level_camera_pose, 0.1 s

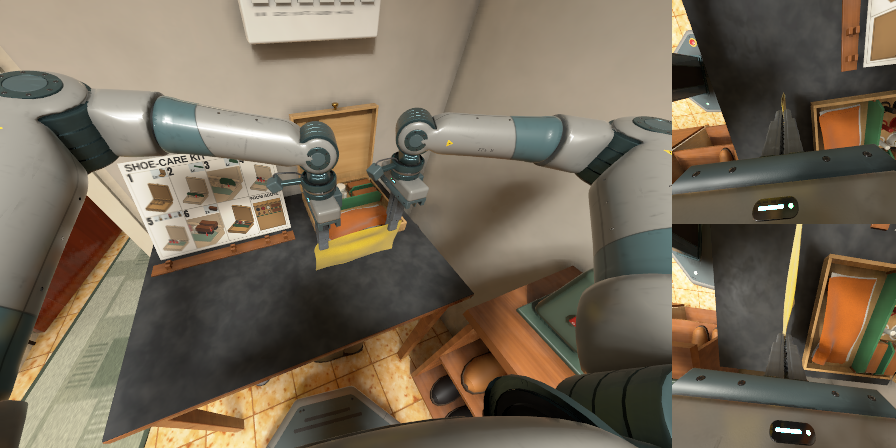R 152 447 428, 0 100 0, -33 0 94, 3. L -34 447 362, 0 100 -1, -34 1 94, 3. Head -11 46. Camera 598, 0 72 69, 100 0 0
R538612357500600500467500594003 L492612340500600499466501594003 E500500

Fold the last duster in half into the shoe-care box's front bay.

R548612362501600500466500594000 L502611346500600500466500594000
